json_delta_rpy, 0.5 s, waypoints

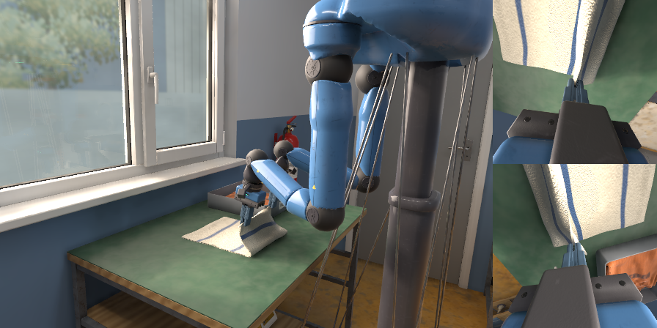R 391 -100 124, 18 0 -98, 98 0 18, 2. L 384 106 115, 18 0 -98, -98 0 -18, 4. Base. Camera -235 1066 546, 53 -82 -20, -84 -55 2

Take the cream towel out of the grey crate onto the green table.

{"right": {"position": {"x": 58.3, "y": 1.5, "z": -48.7}, "rotation": {"roll": -0.1, "pitch": 6.3, "yaw": 0.1}, "grip": 0.00}, "left": {"position": {"x": 53.7, "y": 0.9, "z": -45.1}, "rotation": {"roll": 0.1, "pitch": 6.6, "yaw": 0.0}, "grip": 0.00}, "base": {"forward": 0.0, "left": 0.1, "turn_left": 0.0}}
